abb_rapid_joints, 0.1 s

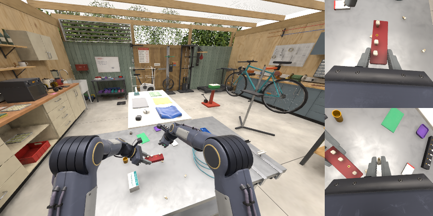R joints -29 46 -19 74 22 35 108, 647 11 154, 43 43 -79, 88 -39 27, 10. L joints -21 41 -33 93 59 55 63, 552 85 99, 21 -68 -70, -96 -28 -1, 40. Torso joints 495. Base. Camera 66 0 692, 90 0 -43, 0 -100 0
T_ROB_R: MoveAbsJ [-28.9,46.2,-19.2,74.2,22.5,35.5,107.8], vmax, fine, tool0;
T_ROB_R: g_MoveTo 10.2;
T_ROB_L: MoveAbsJ [-21.0,41.4,-33.0,92.7,59.1,55.5,63.3], vmax, fine, tool0;
T_ROB_L: g_MoveTo 39.9;
Set_torso [495.0];
Set_base [0.0,0.0,0.0];

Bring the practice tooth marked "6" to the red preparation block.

T_ROB_R: MoveAbsJ [-32.2,40.7,-20.1,81.8,18.3,37.6,104.2], vmax, fine, tool0;
T_ROB_R: g_MoveTo 8.2;
T_ROB_L: MoveAbsJ [-25.3,36.8,-32.7,102.2,62.0,48.4,62.7], vmax, fine, tool0;
T_ROB_L: g_MoveTo 29.8;
Set_torso [494.1];
